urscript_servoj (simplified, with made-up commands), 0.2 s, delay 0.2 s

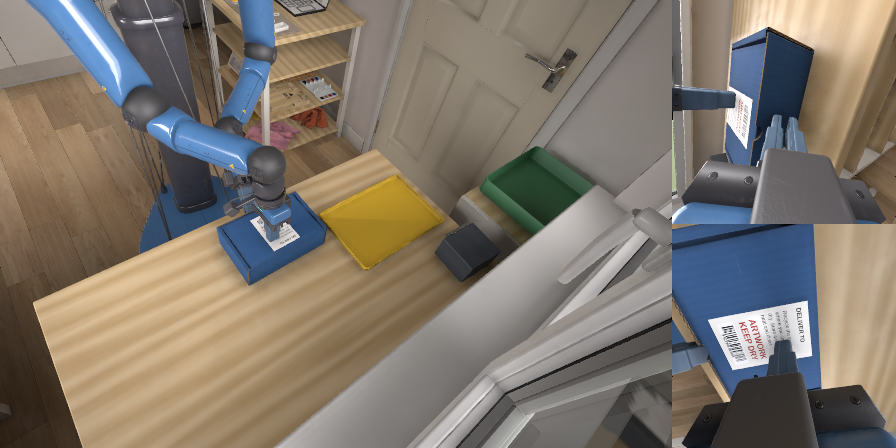R joints -31 31 69 -2 -96 -67, 558 65 85, 9 1 -100, 99 14 9, 0. L joints -39 -20 106 -43 -42 -27, 437 55 44, 83 -9 -55, -55 -8 -83, 9. Torso joints 677. Base. Camera 1031 -151 834, -46 40 -79, 50 85 14
right: servoj([-0.5432, 0.5365, 1.2127, -0.0329, -1.6689, -1.1751])
right: rq_move(255)
left: servoj([-0.6870, -0.3569, 1.8498, -0.7520, -0.7366, -0.4797])
left: rq_move(232)
set_torso([0.677])
set_base([0.000, 0.000, 0.0000])

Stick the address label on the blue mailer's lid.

right: servoj([-0.5769, 0.4116, 1.4016, -0.0306, -1.7435, -1.1422])
left: servoj([-0.6849, -0.3538, 1.8481, -0.7475, -0.7378, -0.4843])
left: rq_move(230)
set_base([0.000, 0.000, -0.0003])
